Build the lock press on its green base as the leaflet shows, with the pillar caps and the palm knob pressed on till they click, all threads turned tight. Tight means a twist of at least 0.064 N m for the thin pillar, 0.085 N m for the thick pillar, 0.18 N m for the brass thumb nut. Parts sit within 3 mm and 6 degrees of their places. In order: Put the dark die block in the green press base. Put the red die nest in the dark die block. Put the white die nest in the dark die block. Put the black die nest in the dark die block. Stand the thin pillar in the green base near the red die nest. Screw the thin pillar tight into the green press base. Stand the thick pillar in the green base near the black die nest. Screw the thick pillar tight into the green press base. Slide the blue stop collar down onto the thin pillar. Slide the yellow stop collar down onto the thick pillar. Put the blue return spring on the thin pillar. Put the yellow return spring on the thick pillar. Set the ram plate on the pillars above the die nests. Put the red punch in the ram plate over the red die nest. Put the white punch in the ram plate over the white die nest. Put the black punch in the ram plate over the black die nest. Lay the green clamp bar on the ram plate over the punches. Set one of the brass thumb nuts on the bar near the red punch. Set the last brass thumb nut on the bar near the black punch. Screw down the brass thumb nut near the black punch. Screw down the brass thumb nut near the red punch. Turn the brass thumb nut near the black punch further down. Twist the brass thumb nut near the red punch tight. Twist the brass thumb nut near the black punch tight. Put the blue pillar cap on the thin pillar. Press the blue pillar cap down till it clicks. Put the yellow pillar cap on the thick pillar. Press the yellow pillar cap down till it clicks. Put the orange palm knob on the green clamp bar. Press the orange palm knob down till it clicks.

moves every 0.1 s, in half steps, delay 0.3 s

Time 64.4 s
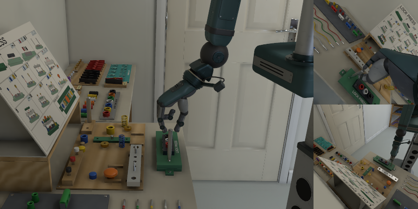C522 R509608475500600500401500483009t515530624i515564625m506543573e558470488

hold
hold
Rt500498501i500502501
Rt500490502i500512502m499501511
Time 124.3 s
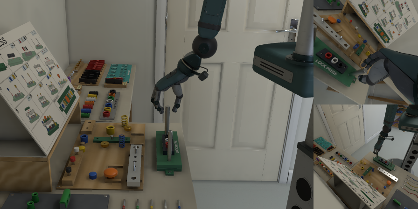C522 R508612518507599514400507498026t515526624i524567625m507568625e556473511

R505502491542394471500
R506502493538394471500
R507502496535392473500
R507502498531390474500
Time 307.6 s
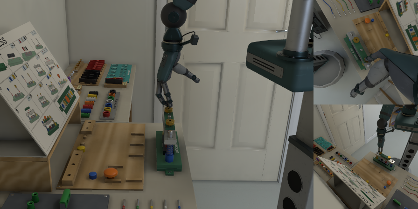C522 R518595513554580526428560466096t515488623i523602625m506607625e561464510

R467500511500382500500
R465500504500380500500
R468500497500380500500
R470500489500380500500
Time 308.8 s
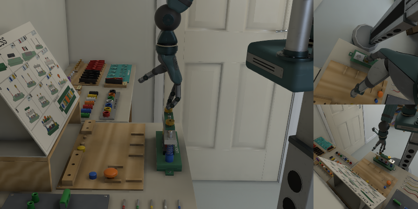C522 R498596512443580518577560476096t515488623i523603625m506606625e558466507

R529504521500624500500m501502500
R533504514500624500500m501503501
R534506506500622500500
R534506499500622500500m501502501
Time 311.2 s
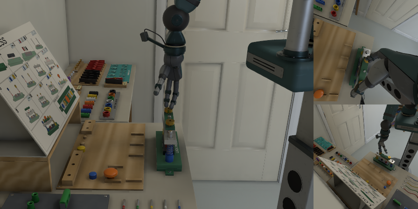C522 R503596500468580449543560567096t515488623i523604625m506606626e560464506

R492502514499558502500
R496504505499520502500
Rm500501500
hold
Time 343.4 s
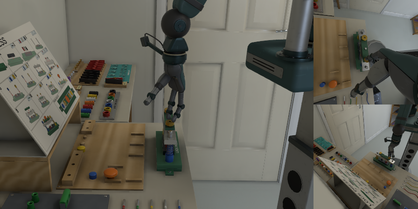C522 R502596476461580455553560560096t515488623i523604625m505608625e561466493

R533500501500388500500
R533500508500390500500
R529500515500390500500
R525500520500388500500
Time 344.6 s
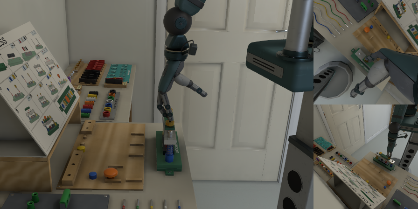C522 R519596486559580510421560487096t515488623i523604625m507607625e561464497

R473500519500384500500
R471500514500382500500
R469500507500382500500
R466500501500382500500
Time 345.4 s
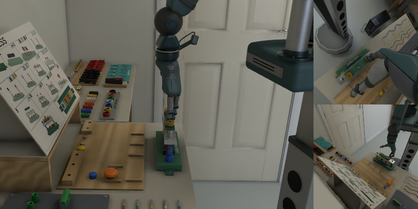C522 R506596495483580558523560424096t515488623i523604625m507607625e559467496

R486502469500380500500
R493506469500390500500
R498508491500468500500
R503508518500558500500
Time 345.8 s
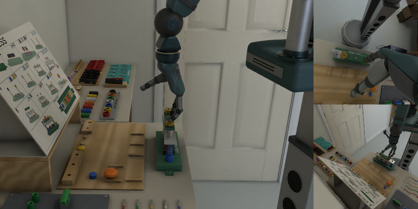C522 R499596489445580524574560469096t515488623i523604625m507607625e559467494

R510506530500608500500m500500501
R516504532499622502500m500501501
R521504527499624502500
R526504524500622500500m501502501
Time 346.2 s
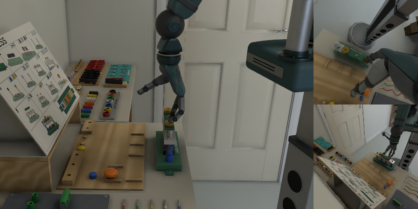C522 R499597488444580521575560472096t515488623i523604625m506605624e558468494

R530506517500622500500m501502501
R535506510500622500500
R534506504500622500500
R534506498500620500500m501502500
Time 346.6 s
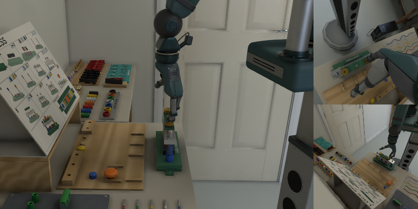C522 R505597494480580557526560425096t515488623i523604625m506606625e558468495

R533506489501620498500
R530506482501618498500
R523506478501618498500
R520506475499618498500m501503500
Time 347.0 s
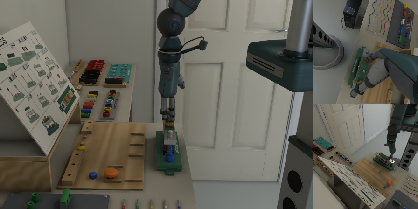C522 R514597493530580552459560431096t515488623i523604625m507606625e559467497

R513506470499616498500
R507506469499614496500
R499504468499614496500
R493506469499614496500
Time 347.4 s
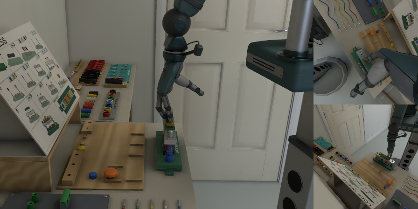C522 R519597486558581512421559484096t515488623i523604625m507606625e560465498

R488506471499614498500
R482506476499614498500
R477506481499614498500
R473506484499612498500
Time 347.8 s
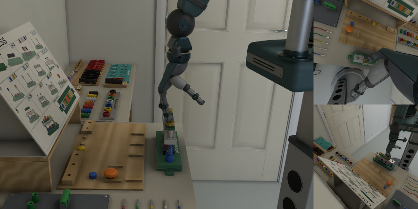C522 R517597478548580465434560546096t515488623i523604625m506606625e561464496

R469506491501614498500m501503501
R468506497501614498500
R468506503500616500500m500503501
R470508510500616500500
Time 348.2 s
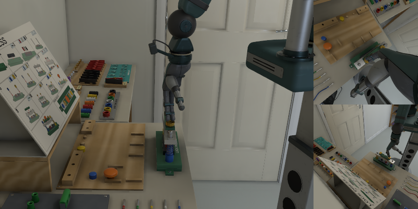C522 R510597474508580440488560579096t515488623i523604625m507607625e562464495

R472506517499618502500
R477502520499614502500
R485502514499576502500
R492504506499532502500m499503499
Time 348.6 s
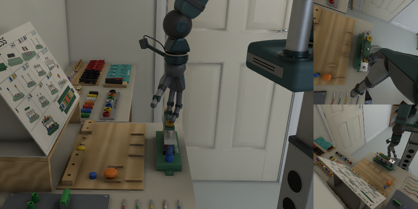C522 R502597477463580453551560562096t515488623i523604625m507606626e561466493

Rm499502499
Rm498501499
hold
R501502496499490502500
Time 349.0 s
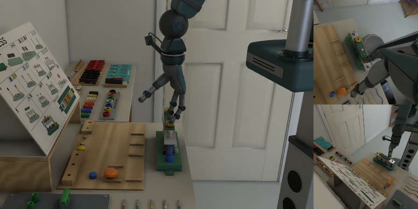C522 R499597480447581474573559535096t515488623i523604625m507608626e560467493

R508498486499450502500
R517494478499410502500
R525494478499390502500m499500500
R528498483499386502500m501499500
R530500490500386500500m501498500
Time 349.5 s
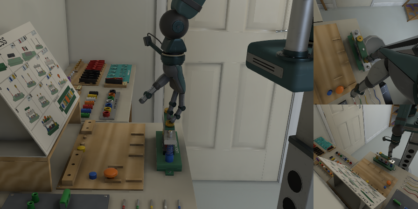C522 R500597478451580466566560545096t515488623i523604625m506608625e560466493

R530500496500388500500
R532500503500388500500
R533500510500388500500
R528500517500388500500
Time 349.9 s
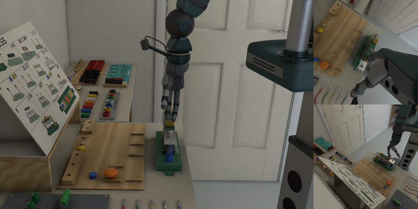C522 R507596474491580441512560579096t515488623i523604625m506607625e562465494

R525500520500390500500
R520500525500390500500
R514500529500388500500
R509500532500388500500
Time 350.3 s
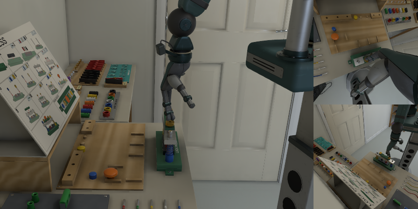C522 R515596476537580453451560563096t515488623i523604625m506606625e562464496

R503500532500388500500
R495500532500388500500
R489500530500386500500
R483498528500384500500
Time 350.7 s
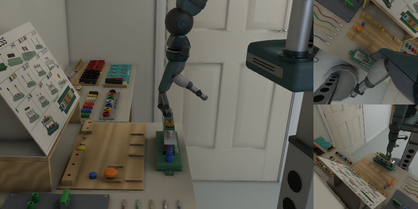C522 R519596483560580494420560508096t515488623i523604625m506606625e561464497

R478498525500384500500
R473500519500384500500
R469500512500382500500
R467500505500382500500
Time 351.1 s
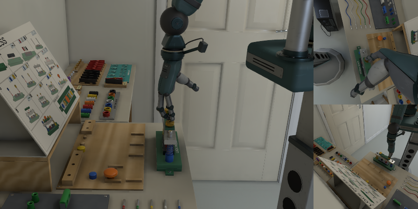C522 R517596491545580540440560447096t515488623i523604625m506606625e560465498

R465500498500382500500
R467500490500380500500
R471500485500380500500
R475500478500380500500
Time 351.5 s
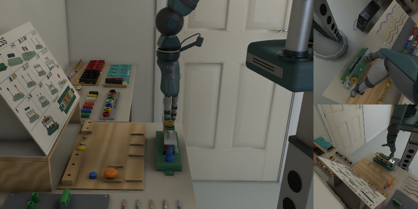C522 R509596495499580560501560420096t515488623i523604625m506606625e559467497

R479500473500380500500
R486504469500380500500
R493508473500404500500
R501508496500488500500
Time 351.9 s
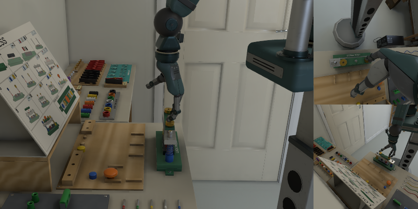C522 R500596491453580538562560450096t515488623i523604625m506606625e558467495

R505506520500572500500
R510504530500612500500
R516504530499620502500
R523504528499624502500m501502501
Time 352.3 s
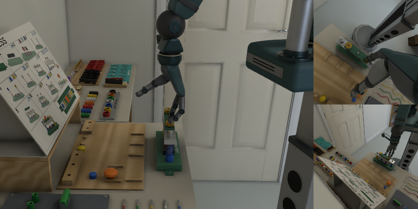C522 R498597485440580504580560495096t515488623i523604625m506606625e558468493

R529504523500624500500
R531504515500622500500m501502501
R533506510500622500500
R535506502500622500500
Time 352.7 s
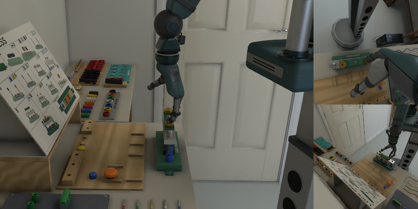C522 R503597493465580549546560435096t515488623i523604625m506605625e558468495

R535506494500622500500
R531504486501620498500
R528504481501618498500
R524504476501618498500
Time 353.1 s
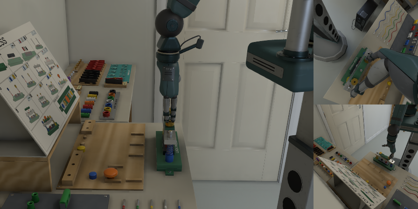C522 R511597494515580558480560423096t515488623i523604625m507607625e558467497

R519504472501618498500
R511504470499616498500
R505504470499614498500
R496504470499614498500
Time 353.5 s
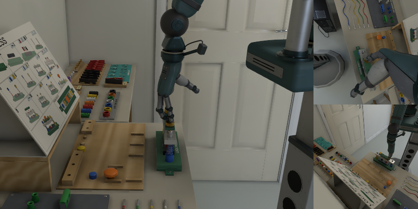C522 R518597489553580527428559464096t515488623i523604625m507607625e560466497

R490504470499614496500
R485504473499614496500
R480506475501614498500
R477506481501614498500
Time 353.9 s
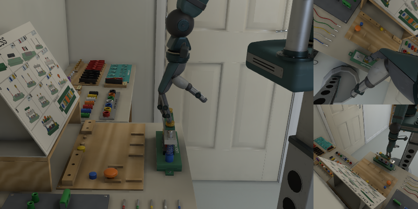C522 R518597481555581479424559527096t515488623i523604625m507607625e561464497

R473506486501614498500
R469506493500614500500m500500501
R469506499500614500500
R469506506500616500500
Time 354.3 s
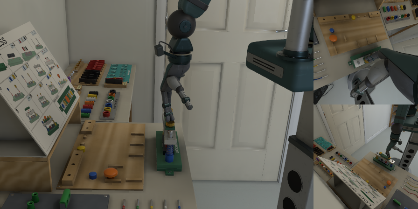C522 R513597475524580445468560573096t515488623i523604625m507607625e561465495

R470504510500618500500
R472502517500618500500
R478502519499608502500m499500500
R488500513499568502500
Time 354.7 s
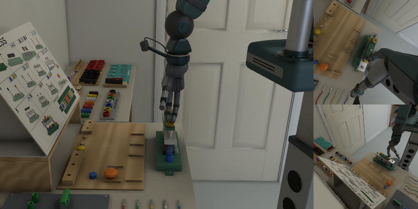C522 R505597475476580445532560573096t515488623i523604625m507606626e561466494

hold
R498502501499506502500m498499500
hold
hold
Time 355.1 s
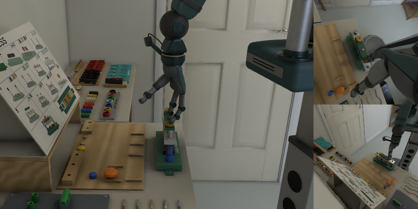C522 R499597480447580473572560536096t515488623i523604625m507607625e559467493

R504494495499472502500m498498500
R509488492499440502500
R518486495500412500500m500499500
R526490497500394500500
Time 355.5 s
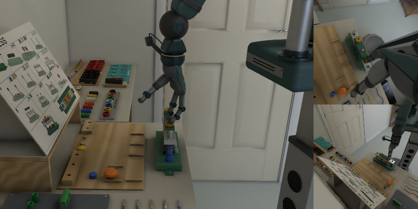C522 R499597480446580474572560535096t515488623i523604625m507607625e559467493

R529496502500386500500m501501500
R531500509500384500500
R535500516500382500500
R533500522500382500500
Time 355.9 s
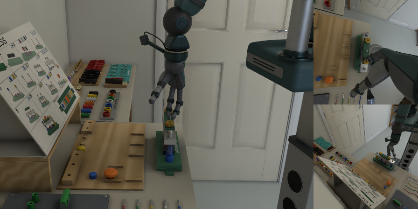C522 R503595478470580448541560569096t515488623i523604625m505606625e562464495

R531500530500382500500
R529500536500382500500
R525500543500382500500
R519500547500382500500
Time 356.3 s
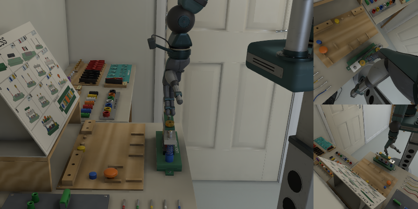C522 R512595480519580443475560576096t515488623i523604625m506606625e563463498

R511500549500382500500
R504500551500382500500
R497500551500382500500
R492498550500382500500
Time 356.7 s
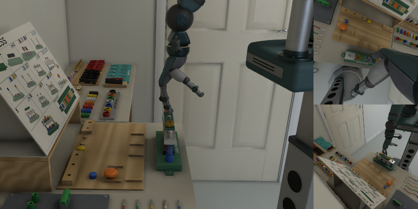C522 R519595490555580477426560531096t515488623i523604625m506606625e562463502

R485498545500382500500
R479500542500382500500
R472502538500382500500
R468500532500382500500
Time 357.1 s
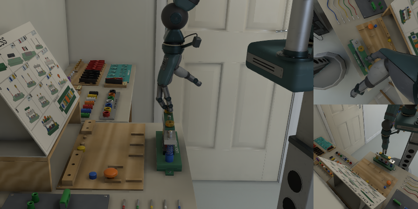C522 R518595503554580527428560464096t515488623i523604625m506606625e561464505

R468500524500382500500
R466500515500382500500
R469500507500382500500
R470500502500382500500
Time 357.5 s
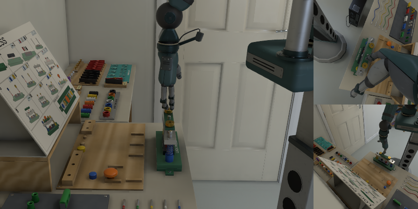C522 R511595512515580558480560423096t515488623i523604625m506606625e559465506

R474502496500382500500
R478504491500384500500
R484508489500400500500
R492512491500430500500
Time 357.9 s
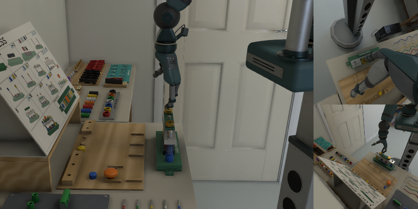C522 R502595514466580549546560435096t515488623i523604625m506606625e559466506

R502512507500504500500
R510508524500576500500
R517504528500614500500m501501500
R523504528499622502500
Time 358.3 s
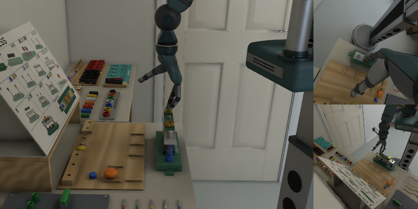C522 R498596511442580515577560480096t515488623i523604625m506606625e558466506

R527504522499624502500
R533504516500624500500
R533504508500622500500m502501501
R535504502500622500500
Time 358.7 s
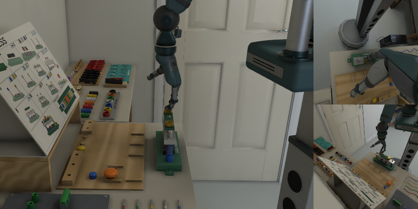C522 R502597517464580548548560436096t515488623i523604625m506605625e557467508

R535504494500622500500m501502501
R533506487500620500500
R528506481501618498500
R524506476499618498500
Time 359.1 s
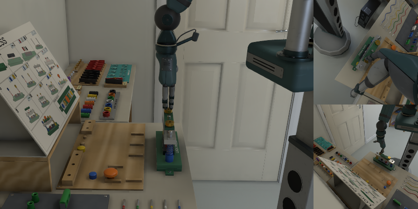C522 R511597518514580559481560422096t515488623i523604625m507606625e558467509

R519506472499618498500
R513504470499618498500
R505504468499616498500
R499504468499614496500m500503500
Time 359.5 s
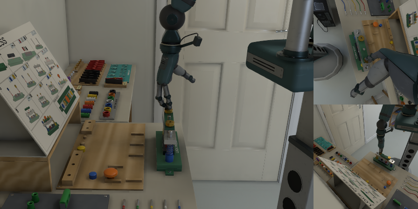C522 R517597513552580528429559463096t515488623i523604625m507606625e559465510

R493506469499614496500
R486506471499614498500
R480506475499614498500
R477506481499614498500
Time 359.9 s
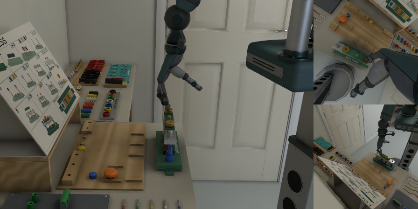C522 R518597505556581480424559527096t515488623i523604625m507606625e561464510

R473506486499614498500
R469506491499614498500m501502500
R470506497499614498500
R470508504501614498500
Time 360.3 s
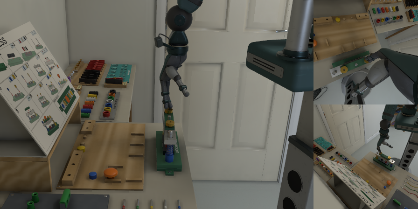C522 R512597499523580445467560573096t515488623i523604625m506607625e561464508

R470508510500616500500
R473508515500616500500m500499501
R475506520499618502500m499498502
R479504521501612502500m498496502
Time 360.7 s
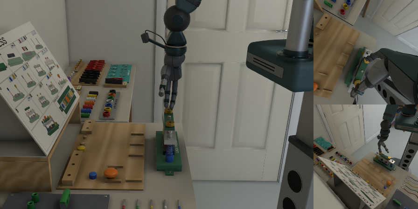C522 R504597499477580445532560573096t515488623i523604625m507609624e560464506

R486504513501572504500
R493504504501530504500m497496501
Rm497498501
R498502499499502502500
